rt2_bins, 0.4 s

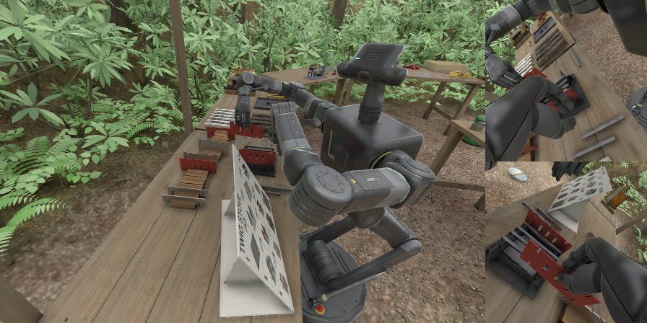R 365 -397 172, 1 7 -100, 21 98 7, 0, tips 16 42 124, 21 55 126, 5 52 125, -12 49 121, -27 50 109. L 287 -97 201, -1 -4 -100, 34 94 -4, 13, tips 15 -33 124, 23 -60 125, 6 -61 126, -10 -40 66, -22 -39 59. Base. Camera 577 595 644, -16 -81 -56, -98 18 4

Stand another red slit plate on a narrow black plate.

0 85 151 111 129 130 138 255 126 127 128 128 128 128 128 129 129 128 128 128 128 128 128 127 128 128 128 128 128 222 128 128 128 128 128 128 128 128 128 128 128 128 128 128 128 128 128 128
